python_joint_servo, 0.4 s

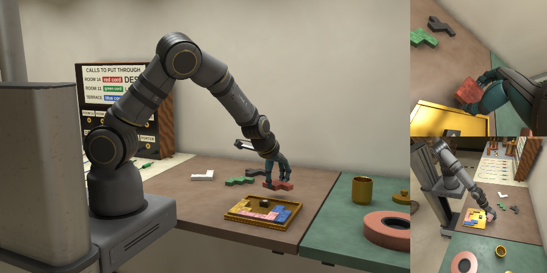R joints 72 34 37 110 -39 9 13, 457 -276 917, 0 0 -100, 93 -37 0, 46, tips 13 9 105, 20 67 105, 5 67 105. Torso joints 577. Base. Camera -599 -620 1302, 85 48 -21, 48 -88 -3
arm.servo_j([1.257, 0.585, 0.649, 1.925, -0.687, 0.151, 0.229])
arm.gripper.move(0.046)
arm.move_thumb(0.013, 0.009, 0.105)
arm.move_index(0.020, 0.067, 0.105)
arm.move_middle(0.005, 0.067, 0.105)
torso.move(0.577)
base.move(0.000, 0.000, 0.000)

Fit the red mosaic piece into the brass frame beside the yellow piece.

arm.servo_j([1.758, 0.731, 1.099, 2.097, -0.729, 0.234, -0.194])
arm.gripper.move(0.031)
arm.move_thumb(0.013, 0.031, 0.101)
arm.move_index(0.019, 0.056, 0.104)
arm.move_middle(0.005, 0.057, 0.103)
